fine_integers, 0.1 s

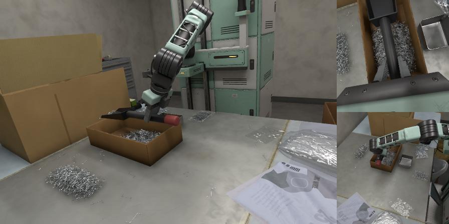R 786 73 133, 0 -51 -86, -100 1 0, 28. Camera 1299 573 394, -74 -59 -33, -59 80 -13
78567,7346,13301,19100,-19313,5224,2825

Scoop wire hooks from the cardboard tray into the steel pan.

78616,7751,13736,18996,-19234,5424,145
